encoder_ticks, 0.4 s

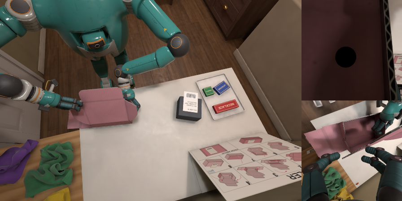R joints 90 73 -58 115 100 -72 -10, 472 -135 167, 10 38 -92, 29 87 40, 54, tips 0 -36 137, 12 39 139, -12 30 137. L joints 97 49 -102 124 13 -82 25, 526 95 35, 82 -4 -58, 5 100 0, 4, tips 0 13 129, 12 -8 129, -12 -9 128. Torso joints 433. Base. Camera 736 159 751, -35 8 -93, 24 97 0
3071,2881,1392,3353,3188,1227,1935,54,0,-36,137,12,39,139,-12,30,137,3149,2607,883,3460,2197,1112,2337,4,0,13,129,12,-8,129,-12,-9,128,433,0,0,2048

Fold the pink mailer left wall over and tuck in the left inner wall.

3044,2939,1399,3313,3235,1224,1832,79,0,-50,145,12,49,146,-12,50,146,3136,2601,878,3462,2182,1097,2347,0,0,-5,117,12,4,121,-12,8,115,435,0,0,2048
